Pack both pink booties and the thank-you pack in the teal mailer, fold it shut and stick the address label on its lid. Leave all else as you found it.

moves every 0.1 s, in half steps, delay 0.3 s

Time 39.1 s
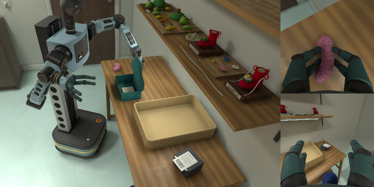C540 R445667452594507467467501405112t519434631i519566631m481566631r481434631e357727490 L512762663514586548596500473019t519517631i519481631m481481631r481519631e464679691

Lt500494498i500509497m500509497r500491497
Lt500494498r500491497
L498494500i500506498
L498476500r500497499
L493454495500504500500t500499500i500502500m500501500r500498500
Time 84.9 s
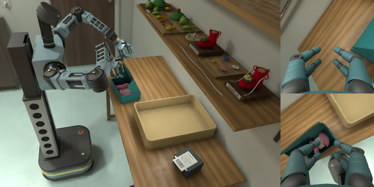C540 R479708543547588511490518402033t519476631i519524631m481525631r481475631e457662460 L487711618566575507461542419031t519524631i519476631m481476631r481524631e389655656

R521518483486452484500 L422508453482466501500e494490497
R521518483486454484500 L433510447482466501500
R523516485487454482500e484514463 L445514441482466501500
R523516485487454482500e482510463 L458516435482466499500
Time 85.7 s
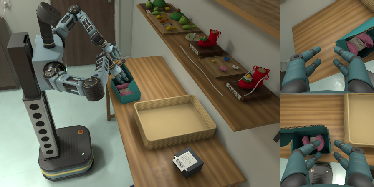C540 R486714538553581524541500409033t519476631i519524631m481525631r481475631e452667449 L467714603562577516494525403031t519524631i519476631m481476631r481524631e389652654

R524510492490462486500 L501508443484474499500
R517506495491472491500 L501506458488482500500
hold
hold
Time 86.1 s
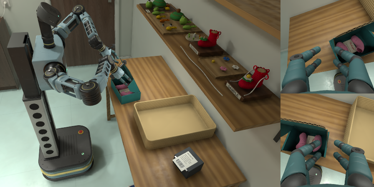C540 R490716537553579532561491421033t519476631i519524631m481525631r481475631e450669444 L466716593560578519510516402031t519524631i519476631m481476631r481524631e399650647

hold
hold
hold
R503510507504508501500 L507510497496490497500
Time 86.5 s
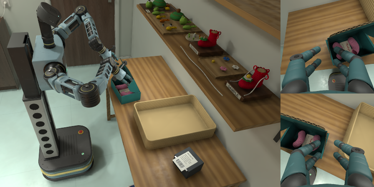C540 R491716537552578533566488426033t519476631i519524631m481525631r481475631e449670443 L466716590559578519515513402031t519524631i519476631m481476631r481524631e402650645

R510520516508518503500 L515520496492482497500
R515532523510522504500 L525532498491474494500
R520540525510522504500 L530540501491474494500
R523542524506516503500 L532544505
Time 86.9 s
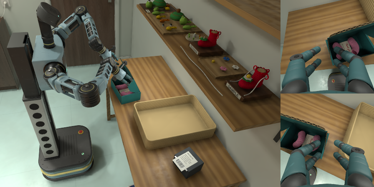C540 R492717537553578533564489424033t519476631i519524631m481525631r481475631e450670444 L467717590559578520518511402031t519524631i519476631m481476631r481524631e403651644

R523540520504510501500 L529542507496490497500e525518486
R518530515 L521532507
R511518510 L514520504
R505508505
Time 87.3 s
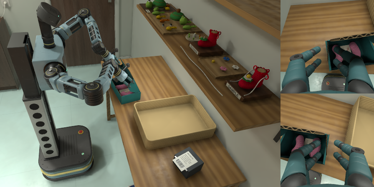C540 R496724541554578530556493417033t519476631i519524631m481525631r481475631e453672449 L472724590558578523529507405031t519524631i519476631m481476631r481524631e408654641

hold
hold
R498500500t500504501i500495500m500494500r500506500 L498500502t500494499i500504500m500505500r500496500
hold
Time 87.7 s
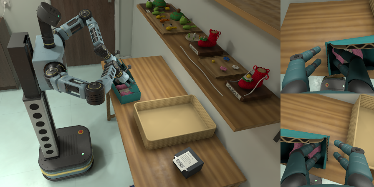C540 R497726542555578530555493417033t519476631i519524631m481525631r481475631e454673451 L474726591558578524530507405031t519524631i519476631m481476631r481524631e409655641

Rt500505500i500495500m500494500 Lt500494500i500504500r500496500
Rt500506500i500495500m500494500r500506500 Lt500496500i500504500m500505500r500496500
Rt500506500i500495500m500494500r500506500 Lt500496500i500504500m500505500r500496500
Rt500505500i500495500m500494500r500506500 Lt500495500i500504500m500505500r500496500
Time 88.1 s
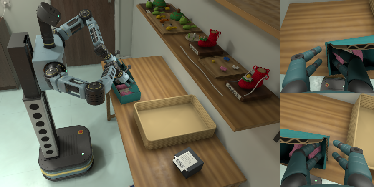C540 R497726542555578530555493417025t519479631i519520631m481519631r481480631e454673451 L474726591558578523530507405023t519518631i519479631m481480631r481521631e409655641

Rt500506500i500495500m500494500r500506500 Lt500496500i500504500m500505500r500496500
Rt500506500i500495500m500494500r500506500 Lt500496500i500504500m500505500r500496500
Rt500506500i500495500m500494500r500506500 Lt500495500i500504500m500505500r500496500
Rt500506500i500495500m500494500r500506500 Li500504500m500505500r500496500
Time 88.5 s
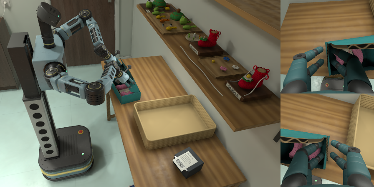C540 R497726542555578530555493417013t519486631i519515631m481513631r481487631e454673451 L474726591558578523530507405013t519513631i519484631m481485631r481516631e409655641

Rt500506500i500495500m500494500r500506500 Lt500496500i500504500m500505500r500496500
Rt500501500i500495500m500499500r500501500 Lt500501500i500504500m500505500r500496500
Rt500500499i500495500m500499499r500500499 Lt500501500i500499500m500505500r500499500
Rt500506497i500494497m500491496r500508496 Lt500496498i500503499m500504498r500497499
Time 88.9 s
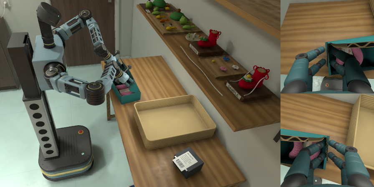C540 R497726542555578531555493417001t519492632i519510631m481508632r481492632e454673451 L474726591558578523530507405005t519509631i519488631m481491631r481512631e409655641

Rt500511495i500490494m500485493r500515493 Lt500492497i500508496m500509495r500492496
Rt500514494i500485492m500481491r500520491 Lt500488495i500515493m500514492r500486493
R498498500500502502500i500485492r500518491 L500498500498498500500m500515492
R499494504501508506500t500512495 L504494501493494503500i500510495
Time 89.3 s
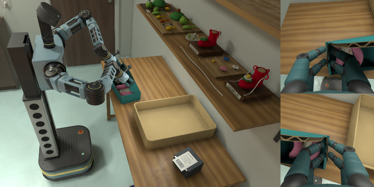C540 R497726542555578531555493417000t519493631i519508631m481507632r481492631e454673451 L474726591558578523530507405001t519509631i519491630m481493631r481509630e409655641

R502492510502518510500 L512492504489486504500i500509496r500489495
R503492517504526513500 L517492507487482504500
R501494520506532511500e518488539 L519494507488480502500
R499496518509536507500 L517496507490482500500
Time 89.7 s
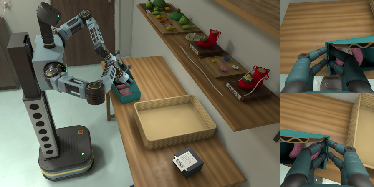C540 R498726543554579529553495415000t519494631i519507631m481507632r481494631e455673452 L475726591557579523532505405000t519508630i519493629m481494630r481508629e409655641

R495498517510536504500 L515498506490484496500
R492502515510532498500 L511502508495488491500
R488508512511526492500 L507506507498492486500
R484512510513520484500 L501512508501498480500
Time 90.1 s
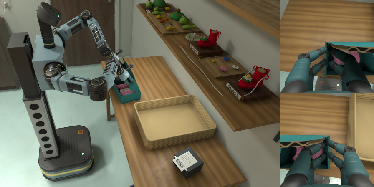C540 R498725545554581523537501407000t519494631i519507631m481507632r481494631e458672458 L478725592554581524541500409000t519508630i519493629m481494630r481508629e410656640

R483518507511516480500 L497516508504502476500
R479524505510512473500 L493522509508506473500
R475528504511510467500 L490526511511508469500
R473532504512510465500 L488530510512508465500
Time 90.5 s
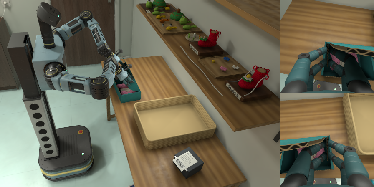C540 R496727547562576520526505403000t519494631i519508631m481507632r481494631e459673461 L479727593560576525543496410000t519508630i519493629m481494630r481508629e410657641

R473534504512508463500 L487532508510508463500
R475534502512506465500 L485534506510506465500
R478534501511504467500e508526528 L483532503509504467500t500492497i500507497m500511495r500492497e520530489
R484524501508502477500 L488524502506502475500t500497499i500502499m500504498r500497499
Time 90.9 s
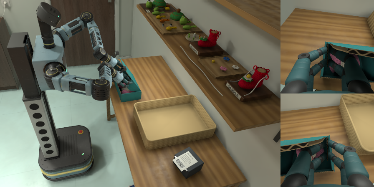C540 R493731548575563520521506402000t519494631i519507631m481507632r481494631e460678463 L478731595573563526538495408000t519508630i519493629m481494630r481508629e411661642

R490514500 Lt500501500i500499500m500499500r500501500
Lt500503500i500497500m500497500r500503500
Lt500505500i500495500m500496500r500505500
L498500498500500500500t500512500i500487501m500487500r500511501
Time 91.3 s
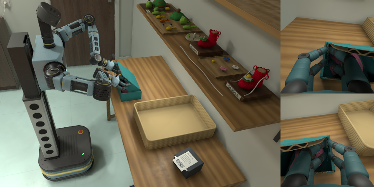C540 R491735548583551522521507402000t519494631i519507631m481507632r481494631e461681466 L477735595582551527535493407000t519509631i519493629m481492631r481508630e413664641

Li500490501m500486499r500509501
Lt500507500i500492501m500487499r500507501
Lt500502500m500496500r500504501
Li500498501m500501501
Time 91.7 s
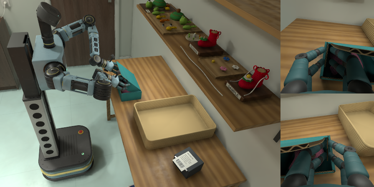C540 R491735548584550522521507402000t519494631i519508631m481507632r481494631e461681467 L477735595582550527535493407019t519519631i519483630m481482631r481517630e413665641

hold
hold
hold
L481488495
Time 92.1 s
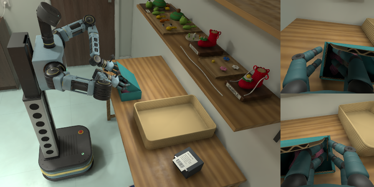C540 R491735548584550522521507402000t519494631i519508631m481507632r481494631e461681467 L477735595582550527535493407025t519521631i519480631m481478631r481520631e413665641

L465476492500502502500
L453470503499504508500
L452470523499508516500
R498500500 L457476552500514526500
L464482577503520535500t500506500i500494500m500495500r500506500e379490590
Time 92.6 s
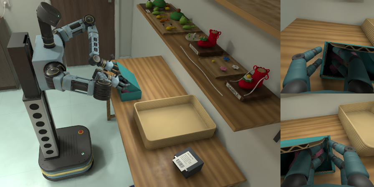C540 R491735548584550522521507402000t519494631i519508631m481507632r481494631e461681467 L474733594582551526535493406025t519521631i519479631m481479631r481520631e412663642

L474484587504528537500t500518500i500482500m500483500r500518500e362506592
Rm500481490r500516492 L487482583509532536500t500529500i500471500m500471500r500529500e372520577
L505478561516538525500i500475500r500525500e405524552
L522474542524540516500m500483499e440528533
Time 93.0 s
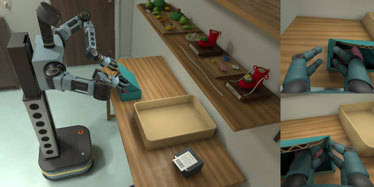C540 R491735548584550522521507402000t519494631i519508631m481507632r481494631e461681466 L468730602576561521528498404030t519524631i519477631m481477632r481523631e396660654

L532474527527542508500e467524519
L537474522530544505500
L538474518530544503500
L538472516532544503500e494494501
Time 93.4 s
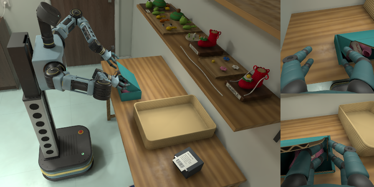C540 R490735548584550522521507402000t519494631i519508631m481507632r481494631e461681466 L468727612570570512509509401082t519550631i519451632m481451632r481548632e383664661

L538472516532544503500e498500500
L540472516532544503500
L540472518530544503500
L540474514530544503500
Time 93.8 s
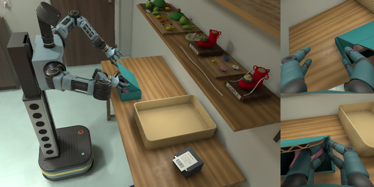C540 R490735548584550522521507402000t519494631i519508631m481507632r481494631e461681466 L474723615571570507485525404084t519550631i519450631m481450631r481550632e382664661

L545476507530544503500
L553482496532544503500
L564490478532544503500
L577500460532544505500
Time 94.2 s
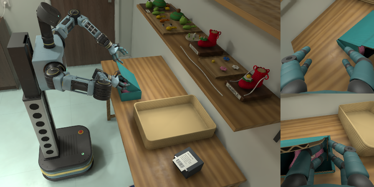C540 R490735548584550522521507402000t519494631i519508631m481507632r481494631e461681466 L481720617570571502463539415084t519550631i519450631m481449631r481550631e383662661

L591510437530544505500
L601518423530544503500
L609524410530544503500e618494409
L612528404530544503500
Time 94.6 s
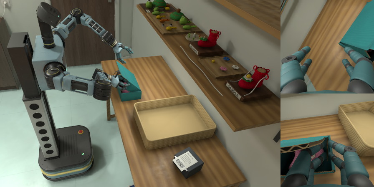C540 R490735548584550521521507402000t519494631i519508631m481507632r481494631e461681466 L491719614568573498444550434084t519550631i519450631m481449631r481550631e393659655

L615528403530544503500
L610530404530542503500
L585544412524536500500
L553558423518528499500
